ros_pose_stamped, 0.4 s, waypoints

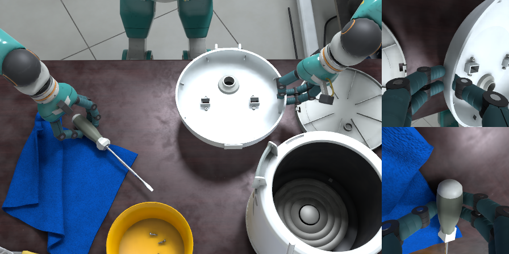R 511 -187 25, 12 35 -93, -75 65 15, 23, tips 0 -17 143, 12 24 146, -12 24 147. L 467 279 97, 1 -42 -91, 1 -91 42, 1, tips 0 10 145, 12 -8 147, -12 -9 146. Camera 988 32 1028, -43 3 -90, 2 100 2
right_pose: {position: {x: 0.5112, y: -0.1867, z: 0.0252}, orientation: {x: -0.396, y: 0.899, z: 0.140, w: 0.127}}
right_gripper: {position: 0.0235}
right_thumb: {thumb_x: 0.0000, thumb_y: -0.0168, thumb_z: 0.1430}
right_index: {index_x: 0.0115, index_y: 0.0241, index_z: 0.1460}
right_middle: {middle_x: -0.0115, middle_y: 0.0235, middle_z: 0.1474}
left_pose: {position: {x: 0.4667, y: 0.2789, z: 0.0969}, orientation: {x: 0.977, y: 0.004, z: 0.005, w: 0.215}}
left_gripper: {position: 0.0011}
left_thumb: {thumb_x: 0.0000, thumb_y: 0.0098, thumb_z: 0.1451}
left_index: {index_x: 0.0115, index_y: -0.0081, index_z: 0.1465}
left_middle: {middle_x: -0.0115, middle_y: -0.0086, middle_z: 0.1465}

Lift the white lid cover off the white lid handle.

right_pose: {position: {x: 0.5109, y: -0.1872, z: 0.0197}, orientation: {x: -0.394, y: 0.898, z: 0.156, w: 0.121}}
right_gripper: {position: 0.0103}
right_thumb: {thumb_x: 0.0000, thumb_y: -0.0133, thumb_z: 0.1415}
right_index: {index_x: 0.0115, index_y: 0.0216, index_z: 0.1450}
right_middle: {middle_x: -0.0115, middle_y: 0.0200, middle_z: 0.1464}
left_pose: {position: {x: 0.4652, y: 0.2966, z: 0.1711}, orientation: {x: 0.976, y: 0.003, z: 0.004, w: 0.218}}
left_gripper: {position: 0.0000}
left_thumb: {thumb_x: 0.0000, thumb_y: -0.0007, thumb_z: 0.1402}
left_index: {index_x: 0.0115, index_y: 0.0005, index_z: 0.1424}
left_middle: {middle_x: -0.0115, middle_y: 0.0004, middle_z: 0.1426}
